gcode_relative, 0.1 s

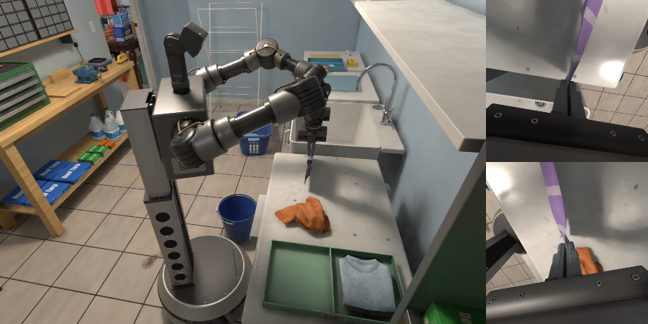R 543 -74 1024, 2 -2 -100, 92 -40 3, 2. L 621 87 1023, 1 -2 -100, -92 39 -2, 2. Base. Camera 142 -1031 1713, 9 81 -58, 99 -15 -4

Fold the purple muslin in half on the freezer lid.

T1 G91 G1 X3.3 Y-6.0 Z-0.2 A-0.3 B-0.5 C-2.0 S0.0
T2 G91 G1 X10.2 Y-10.7 Z-0.2 A-0.3 B-0.8 C-1.8 S0.0
